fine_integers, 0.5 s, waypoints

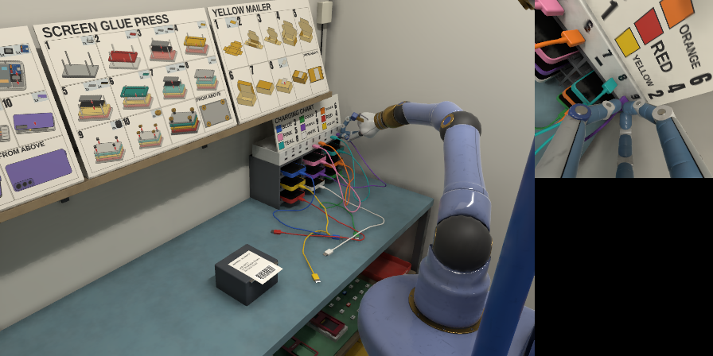R 647 -497 190, 87 1 -49, 23 -89 40, 5, tips 0 -13 145, 6 3 143, -9 8 145. Base. Camera -130 816 759, 59 -67 -45, -75 -66 0
64665,-49685,18971,24517,5989,14424,499,0,-1258,14527,587,333,14269,-885,834,14515,0,0,0

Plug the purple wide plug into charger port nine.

62645,-49621,19022,24712,6009,14196,3162,0,-2492,14606,2069,1240,14611,-2159,1296,14611,-32,6,-8
